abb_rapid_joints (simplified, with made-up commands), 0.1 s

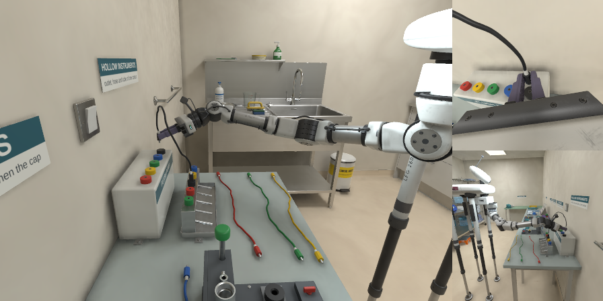R joints 61 77 -65 54 -73 43 -45, 981 -341 1059, 90 27 -35, 29 -96 0, 14. Torso joints 668. Base. Camera 805 550 1325, -7 -94 -35, -100 7 1
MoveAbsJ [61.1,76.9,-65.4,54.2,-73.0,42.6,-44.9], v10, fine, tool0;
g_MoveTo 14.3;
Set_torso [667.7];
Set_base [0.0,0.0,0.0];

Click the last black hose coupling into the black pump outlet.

MoveAbsJ [62.0,75.5,-65.8,56.2,-73.4,41.5,-44.4], v80, fine, tool0;
g_MoveTo 0.3;
Set_base [0.0,-0.2,0.0];
